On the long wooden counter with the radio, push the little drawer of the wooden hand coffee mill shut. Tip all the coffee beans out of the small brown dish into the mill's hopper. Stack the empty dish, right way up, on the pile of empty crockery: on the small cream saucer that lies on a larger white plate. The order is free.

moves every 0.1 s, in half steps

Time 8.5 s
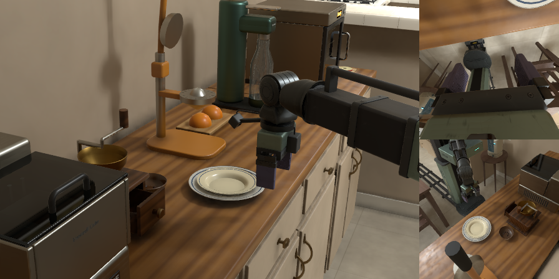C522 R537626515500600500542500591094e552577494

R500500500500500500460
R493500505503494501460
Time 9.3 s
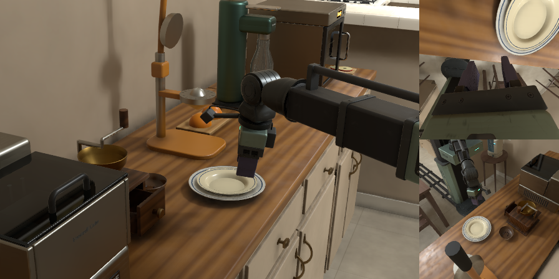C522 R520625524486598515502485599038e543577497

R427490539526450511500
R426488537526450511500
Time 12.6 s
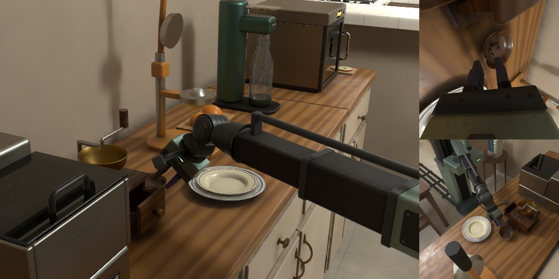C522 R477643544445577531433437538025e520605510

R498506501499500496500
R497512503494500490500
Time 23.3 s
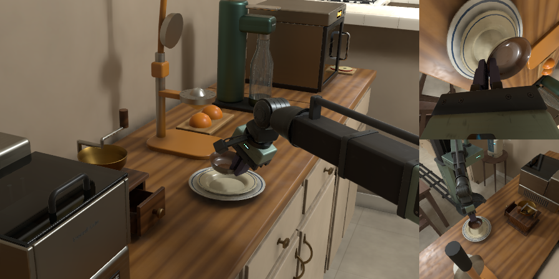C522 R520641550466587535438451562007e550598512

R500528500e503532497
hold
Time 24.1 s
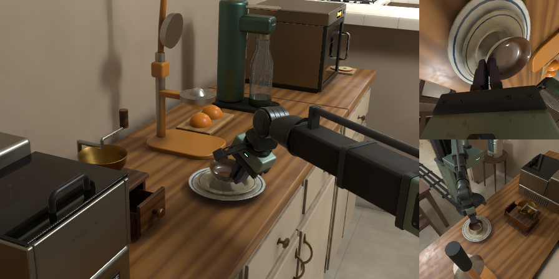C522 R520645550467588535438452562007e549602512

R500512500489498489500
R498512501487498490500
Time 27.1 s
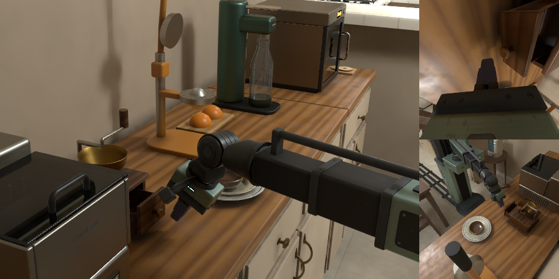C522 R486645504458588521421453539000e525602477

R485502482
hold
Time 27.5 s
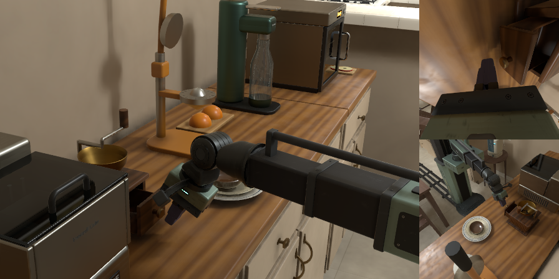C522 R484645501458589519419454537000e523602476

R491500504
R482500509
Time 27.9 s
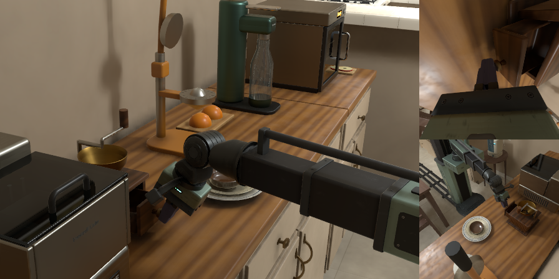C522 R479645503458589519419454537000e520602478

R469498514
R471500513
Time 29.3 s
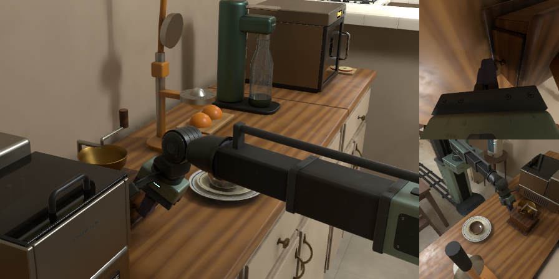C522 R469645508458589519420454537000e509602483

hold
hold
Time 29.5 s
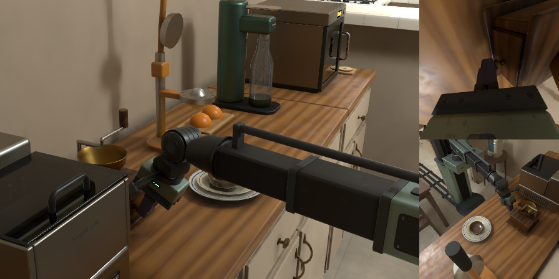C522 R469645508458589519420454537000e509602483

hold
R507498497503502501500
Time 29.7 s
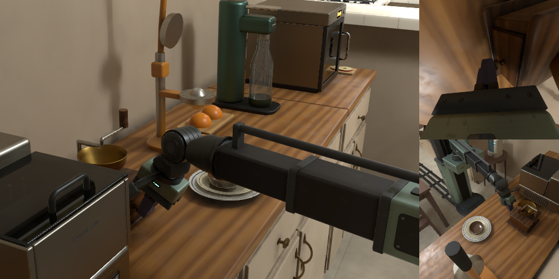C522 R469645508458588520420453537000e509602483

R520496490504502505540
R540490480504500511540
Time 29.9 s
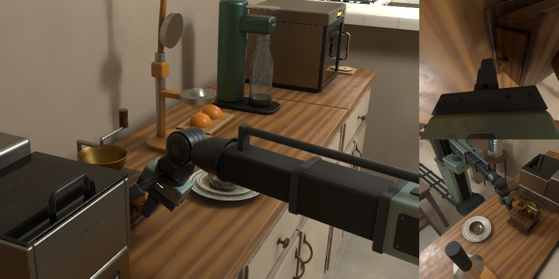C522 R472644507456587521421451537000e512602482

R554484475507500517540
R560482472509500518540
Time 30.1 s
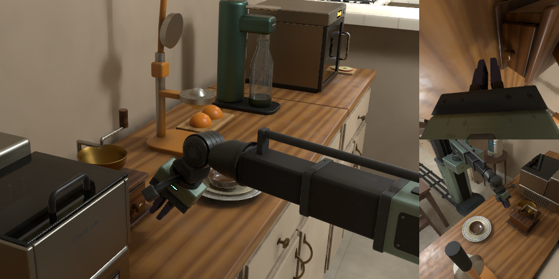C522 R478642504450583524425444535016e520602478

R556484474508500516536
R542488481504500511500
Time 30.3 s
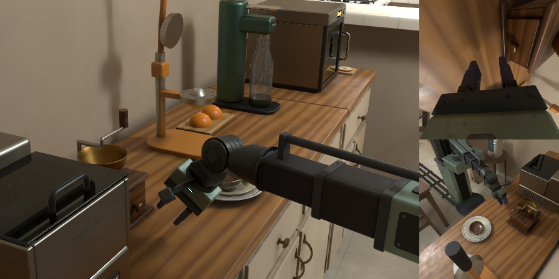C522 R484641501445580526428439534044e528602473

R527490487503500507500
R513494495
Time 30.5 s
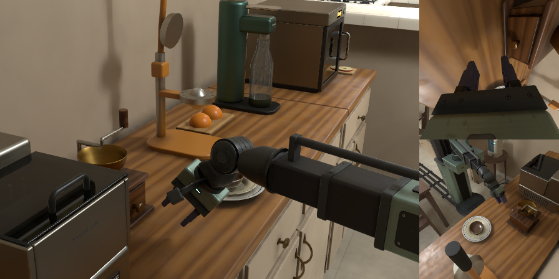C522 R486640500443578527429437533045e533602471

hold
R500500500500500500500
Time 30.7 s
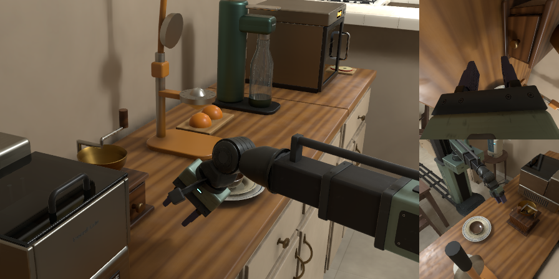C522 R487640500443578527430437533045e533602471

hold
hold
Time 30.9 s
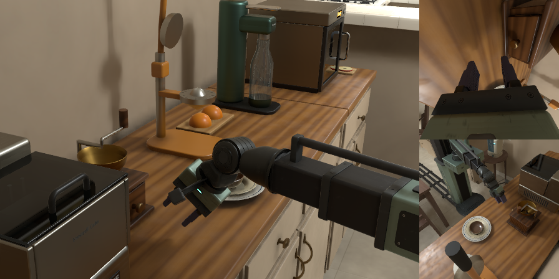C522 R487640500443578527430437533045e533602471

hold
hold
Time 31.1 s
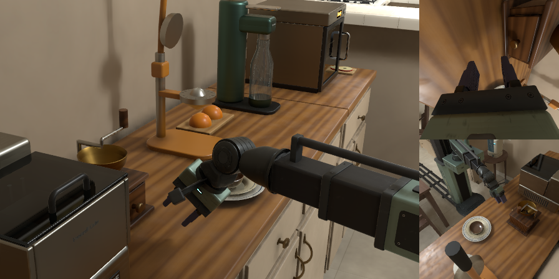C522 R487640500443578527430437533045e533602471

hold
hold
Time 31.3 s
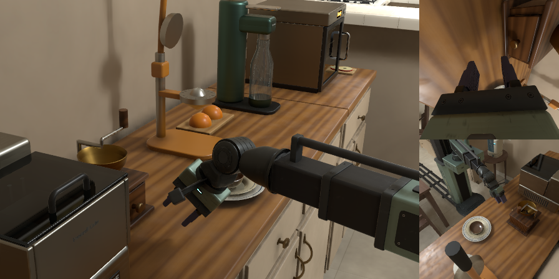C522 R487640500443578527430437533045e533602471

done
